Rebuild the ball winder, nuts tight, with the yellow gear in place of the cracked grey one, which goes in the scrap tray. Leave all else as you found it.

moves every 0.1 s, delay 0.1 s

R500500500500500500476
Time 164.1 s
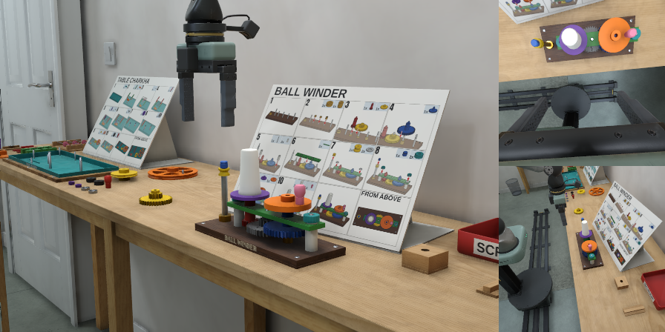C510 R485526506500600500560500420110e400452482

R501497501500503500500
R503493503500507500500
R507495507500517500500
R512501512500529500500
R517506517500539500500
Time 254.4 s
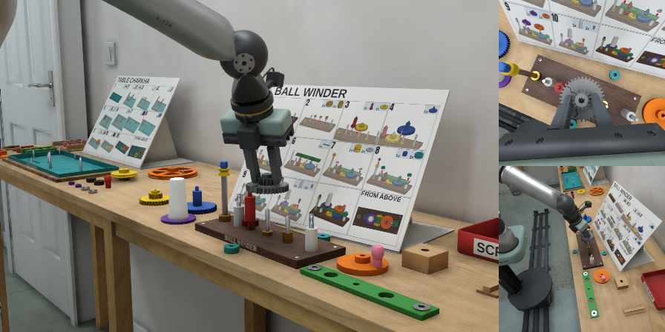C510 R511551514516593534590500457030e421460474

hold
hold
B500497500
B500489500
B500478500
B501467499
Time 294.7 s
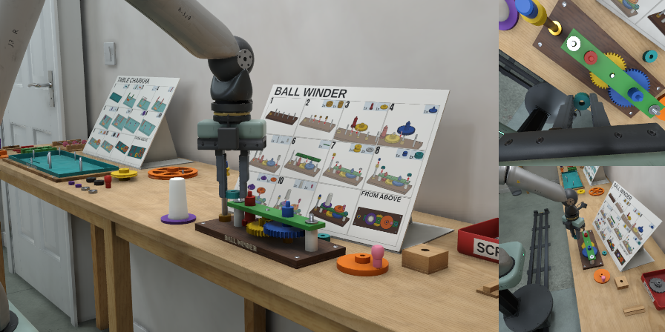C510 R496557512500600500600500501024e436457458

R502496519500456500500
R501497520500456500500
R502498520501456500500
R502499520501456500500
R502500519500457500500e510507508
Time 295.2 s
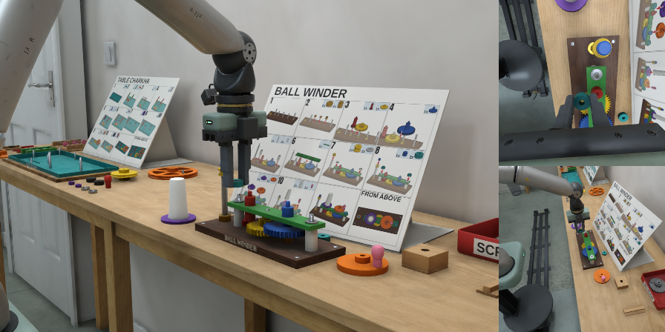C510 R497555522500600500565500576024e442460461

R502502518500458500500
R501503517500461500500
R502505513500472500500
R501508508500482500500
R500506503501491500500
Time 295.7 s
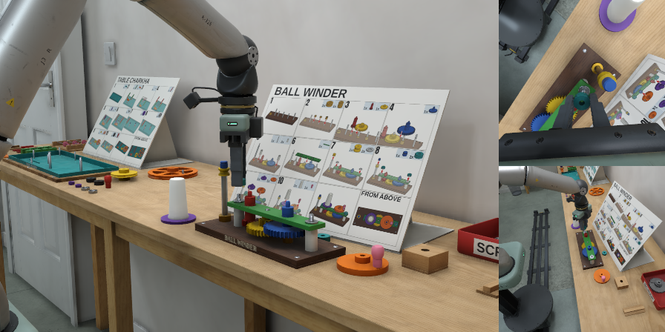C510 R498557530500600499509501600024e448464464

R500502501
hold
hold
R499505500
R499511500
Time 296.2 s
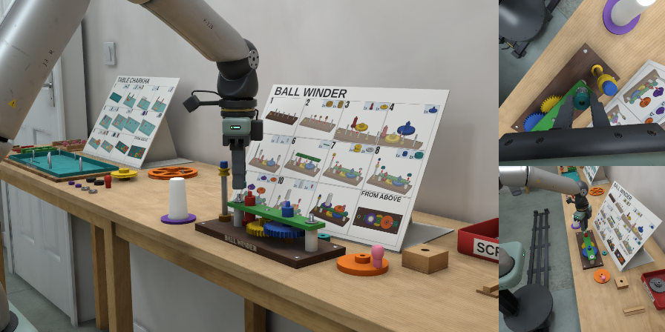C510 R498559530500600500507500600024e448464464

R500512500
R500510500500504500500
R500506500500523500500
R500502500500544499500
R500501500500553500500
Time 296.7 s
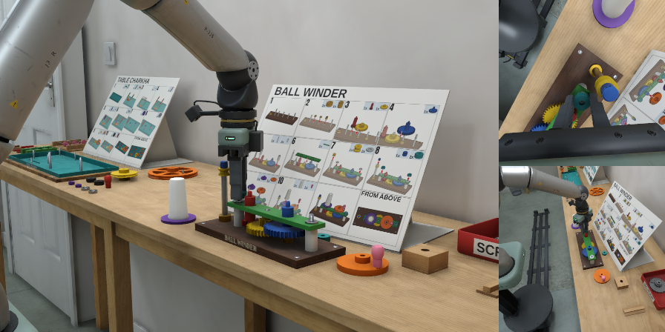C510 R498563531500600500541500591024e448465466

R500501500500555500500
R500501500499555500500
R500501500499555500500
R500501500500555500500
R500501500500555500500
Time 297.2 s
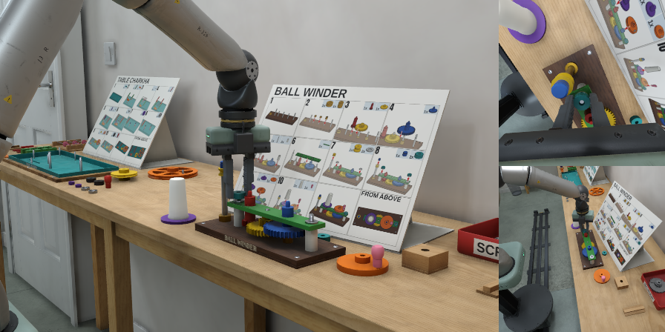C510 R498563531500600500600500499024e443464471

R500501500500555500500
R500501500500555500500
R500501500500555500500
R500501500500555500500
R499501500500555501500
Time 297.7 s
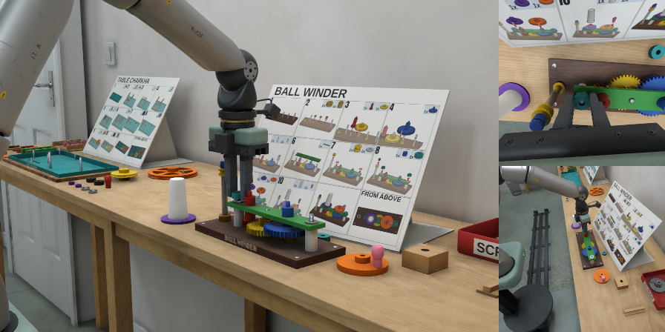C510 R498563531500600500556500417024e439464475

R499501500500555500500
R499501500500555500500
R499501500500555500500
R499501501500555500500
R499501501501555500500
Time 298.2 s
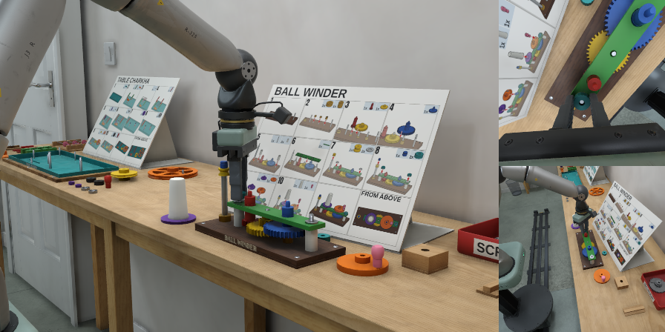C510 R498563530501600500446500416024e434465480

R500501501501554500500e489503512
R500501501500554500500
R500501501500555500500
R500501501501551500500
R500501501500532500500
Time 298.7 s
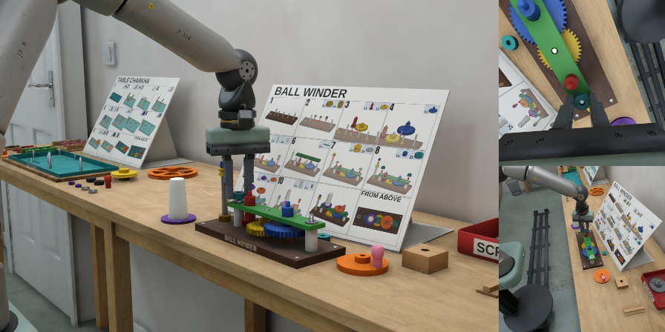C510 R498563530500600500400500492024e429466486

R500501501500511500500
hold
hold
R500500501500475500510
R500499501500450500508
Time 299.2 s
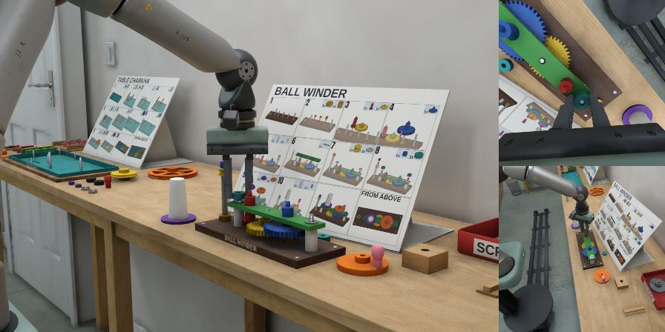C510 R498563531500600500401500487034e429466486

R500497500501441500500
R500494500501441500500
R500494500500442500500
R500495500500442500500
R500497500500442500500
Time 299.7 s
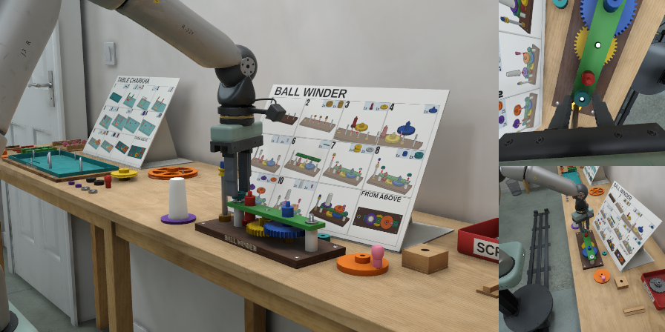C510 R498561531500600501469501405032e434464479

R500499500500442500500
R500501500500442500500
R500500500500441500500
R500500500500442500500
R500500500500442500500
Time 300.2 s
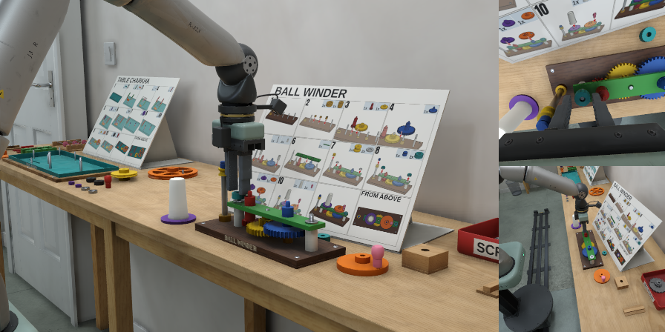C510 R498561531500600501579501439032e439463474

R500500500500442500500
R500500500500442500500
R500502500500442500500
R500504500500442500500
R500506500500442500500
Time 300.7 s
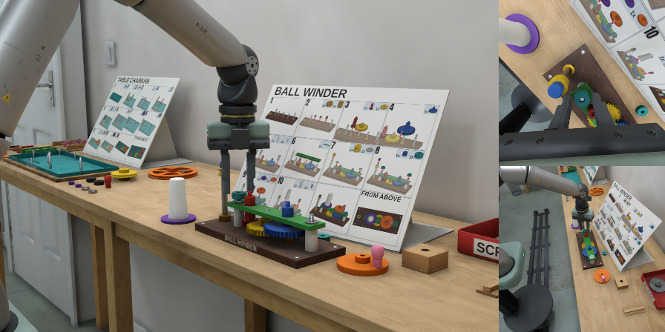C510 R498562531499600500589501545032e444464469

R500506500500442500500
R500503500500442499500
R500501500500450500480
R500500499500492500500
R500501500500536500500
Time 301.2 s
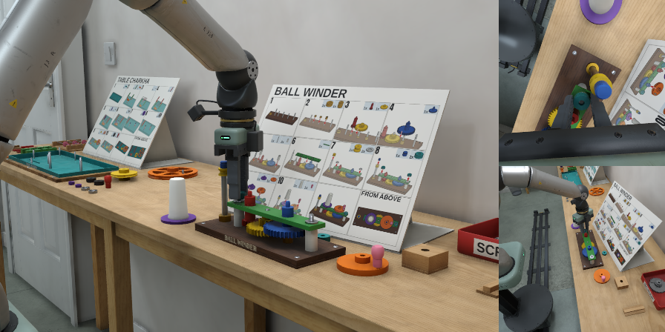C510 R498563531500600499541501591025e448465467

R500501500500555500500
R500501500500559500500e488498511
R500501500500559500500
R500501500500559500500
R500501500500559500500
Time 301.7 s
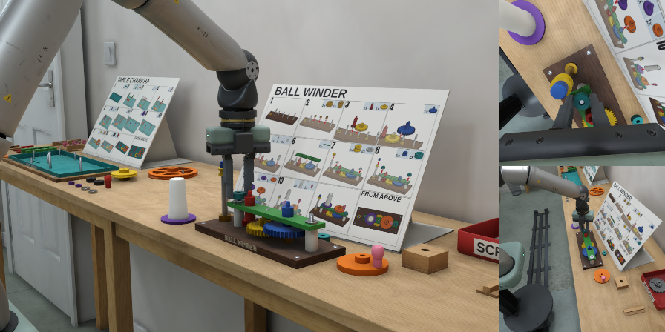C510 R498563531499600500600501494025e443464472

R500501500500558500500
R500501500500558500500
R499501500500558500500
R499501500500558500500
R499501500500558500500
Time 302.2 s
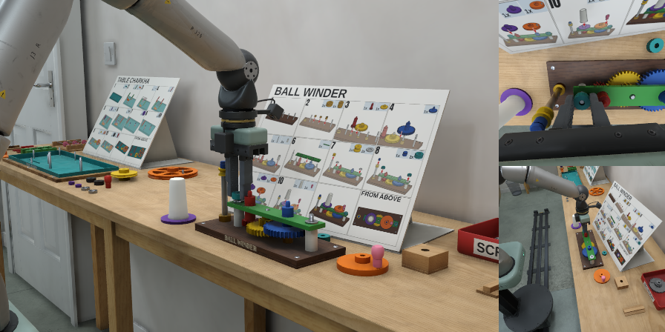C510 R498563531500600501548501412025e438464476

R499501500500558500500
R499501500500558500500
R499501500500558500500
R499501501500558500500
R499501501500558501500
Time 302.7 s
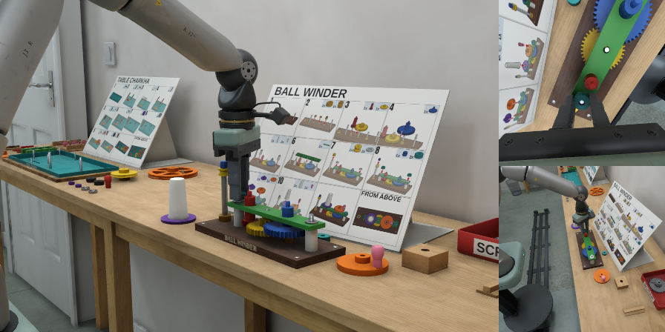C510 R498563530501600501442501418025e433465481

R499501501500558501500
R499501501500558500500
R499500501500554500500
R500500501500534500500
hold
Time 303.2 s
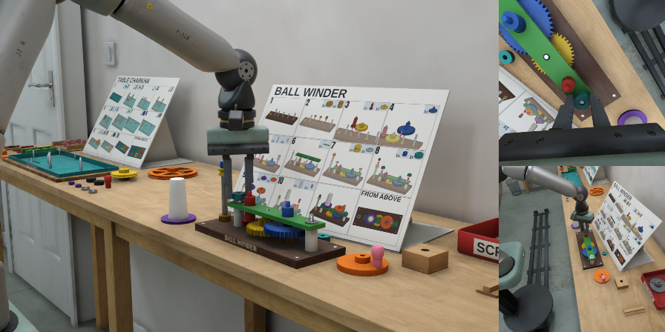C510 R498563530501600500400501502024e428466486

hold
hold
R500500501500475500510
R500500501500450500508
R500497501500442500500e508497491
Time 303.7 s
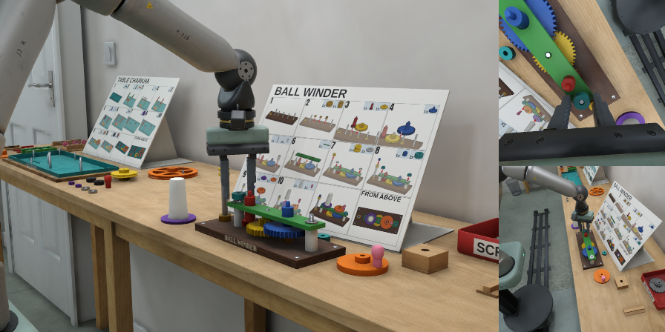C510 R498563530501600500406501465032e430465484

R500494501500442500500
R500494500500441500500
R501495499500441500500
R500497500500442500500
R499499500499442500500
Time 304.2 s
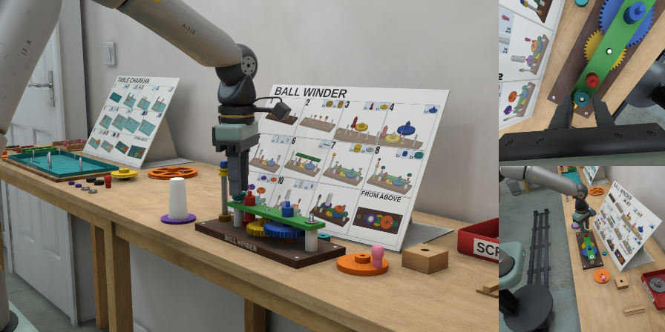C510 R498560531500600501491501400032e434464478

R500500500499442500500
R500500500500442500500
R500500500500442501500
R500500500500442500500
R500501500500442500500
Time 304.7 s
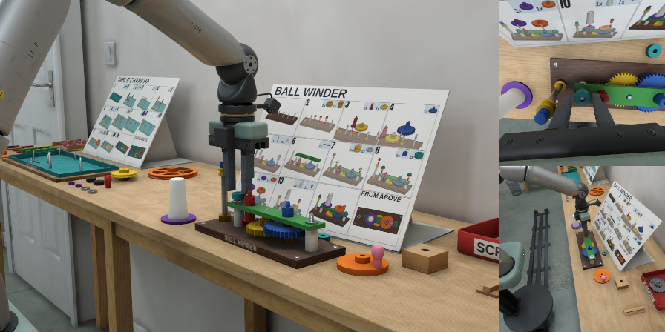C510 R498560531500600500586500448032e439463473

R500500500500442500500
R500502500500442500500
R500505500500442500500
R500506500500442500500
R500506500500442500500
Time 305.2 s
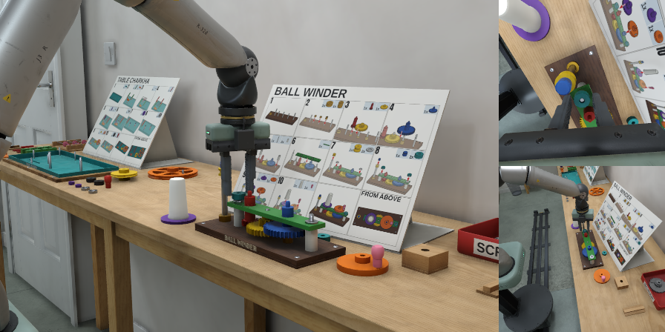C510 R498562531500600500577500564032e445464469

R500504500500442500500
R500501500500450500480
R500500500500492500500
R500500500500536500500
R500500500500555500500
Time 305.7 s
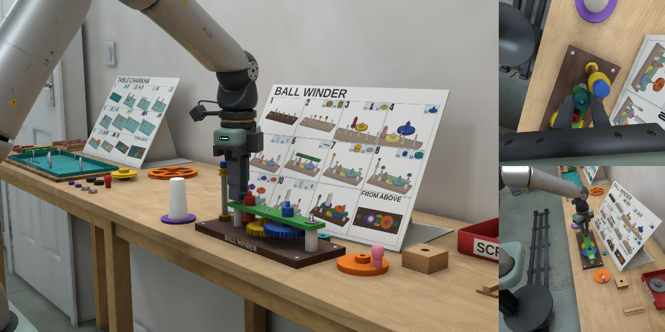C510 R498563531499600499558501581025e447464468

R500500500500558500500
R500500500500558500500e488499511
R500500500500558500500
R500500500500558500500
R500500500500558500500
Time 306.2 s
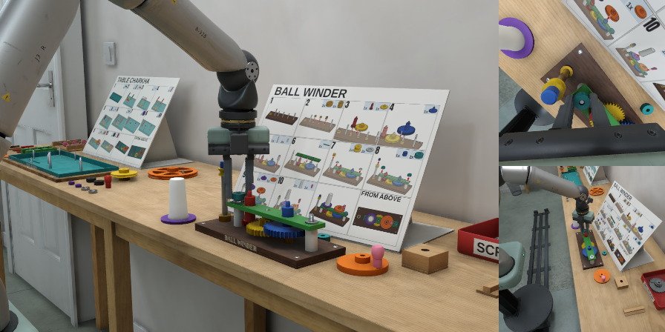C510 R498563531499600500599501483025e441464473

R500500500500558500500
R500500500500558500500
R500500500500558500500
R500500500500559500500
R499500500500558500500
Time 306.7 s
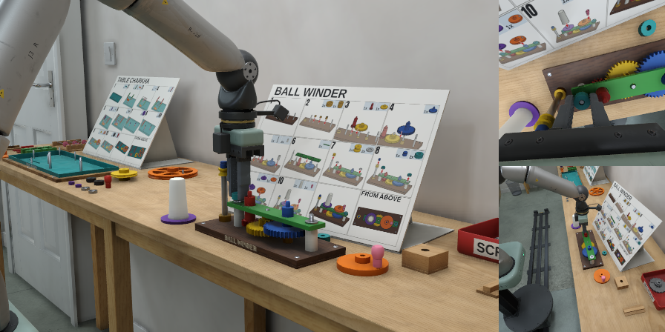C510 R498563531500600501528501404025e436464477

R499500500500558500500
R500500500500558500500
R500500501500558500500
R500500501500558500500
R500500501500558500500
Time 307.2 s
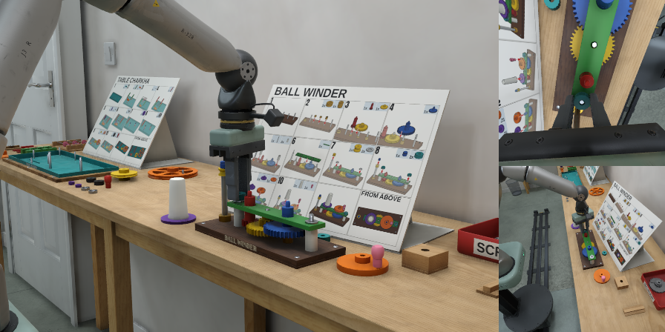C510 R498563530501600500425501433025e431465483

R500500501500558500500
R500500501500554500500
R500500501500533500500
R500500501500511500500
hold
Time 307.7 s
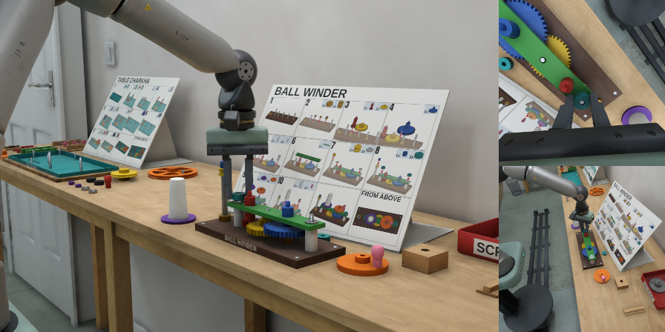C510 R498563530501600500400501502025e428467487

hold
R500500501500474500510e503499497
R500500501500449501507
R500497500500442501500
R500494499500442500500
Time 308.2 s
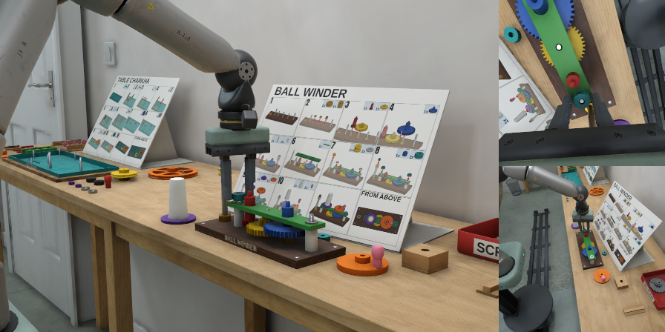C510 R498563531500600500417500445032e431466484

R500493500500442500500
R500495500500441500500
R500497500500442500500
R500499500500442500500
R500500500500442500500
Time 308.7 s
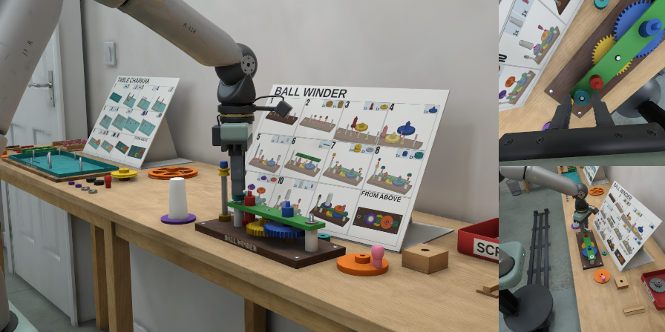C510 R498560531500600500513500401032e435464477

R500500500500442500500
R500500500500442500500
R500500500500442500500
R500500500500442500500
R500501500499442500500
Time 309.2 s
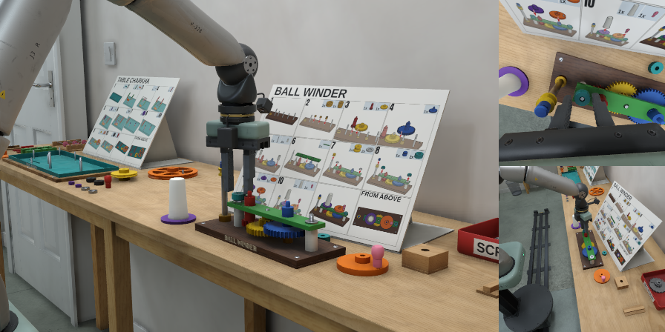C510 R498560531500600501595500469032e440463472

R500503500499442500500
R500505500500442500500
R500506500500442500500
R500506500500442500500e508502496
R500504500500442500500
